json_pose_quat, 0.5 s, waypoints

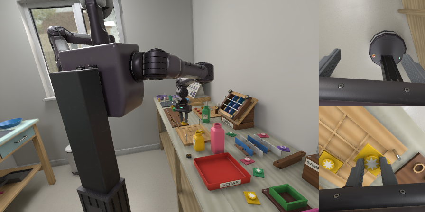R 542 -190 92, -1 0 -100, 25 97 -1, 28. L 443 258 405, 0 0 -100, 0 -100 0, 110. Base. Camera -499 -478 552, 87 39 -30, 38 -92 -10
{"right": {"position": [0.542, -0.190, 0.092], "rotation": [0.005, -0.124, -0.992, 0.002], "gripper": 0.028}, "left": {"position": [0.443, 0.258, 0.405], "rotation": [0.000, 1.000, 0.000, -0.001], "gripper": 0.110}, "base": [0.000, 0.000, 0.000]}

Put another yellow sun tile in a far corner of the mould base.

{"right": {"position": [0.542, -0.188, 0.065], "rotation": [0.003, -0.123, -0.992, 0.000], "gripper": 0.023}, "left": {"position": [0.443, 0.257, 0.406]}}
